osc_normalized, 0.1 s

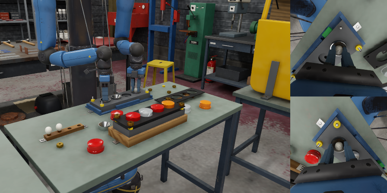R 292 -26 62, 0 0 -100, -91 41 0, 35. L 253 179 61, 0 0 -100, 70 72 0, 22. Base. Camera 1415 -510 525, -79 51 -35, 53 85 3

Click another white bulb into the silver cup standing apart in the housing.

[0.000, 0.000, 0.000, 0.000, 0.000, 0.000, 0.27, 0.000, 0.000, 0.000, 0.000, 0.000, 0.000, 0.74, 0.000, 0.000, 0.000]
